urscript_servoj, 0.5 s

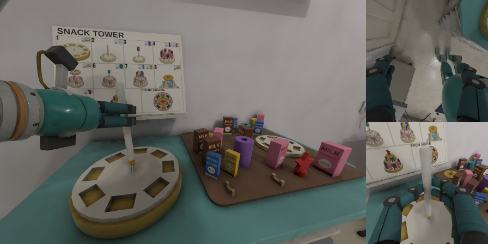R joints 128 9 -122 99 78 -105 -112, 481 -93 195, 64 -72 -27, -75 -67 1, 10, tips 0 -13 145, 12 14 146, -12 14 146. L joints 93 103 -52 126 -60 101 -38, 312 325 322, 0 0 -100, 0 -100 0, 126, tips 0 75 145, 12 -74 147, -12 -74 147. Torso joints 470. Base. Head -35 18. Camera 184 -53 264, 78 -54 -31, -57 -82 0
servoj([2.2276, 0.1591, -2.1332, 1.7363, 1.3647, -1.8285, -1.9492]) # right
rq_move(235) # right
set_thumb([0.000, -0.013, 0.145]) # right
set_index([0.012, 0.014, 0.146]) # right
set_middle([-0.012, 0.014, 0.146]) # right
servoj([1.6204, 1.7902, -0.9007, 2.2025, -1.0535, 1.7670, -0.6694]) # left
rq_move(0) # left
set_thumb([0.000, 0.075, 0.145]) # left
set_index([0.012, -0.074, 0.147]) # left
set_middle([-0.012, -0.074, 0.147]) # left
set_torso([0.470])
set_base([0.000, 0.000, 0.0000])
set_head([-0.6070, 0.3138])

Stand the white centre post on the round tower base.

servoj([2.2258, 0.1318, -2.1616, 1.7219, 1.3761, -1.8010, -1.9322]) # right
rq_move(255) # right
set_thumb([0.000, 0.002, 0.139]) # right
set_index([0.012, 0.003, 0.142]) # right
set_middle([-0.012, 0.001, 0.142]) # right
servoj([1.6224, 1.7915, -0.8989, 2.2031, -1.0518, 1.7680, -0.6690]) # left
set_base([0.000, 0.000, 0.0001])
set_head([-0.6048, 0.3139])
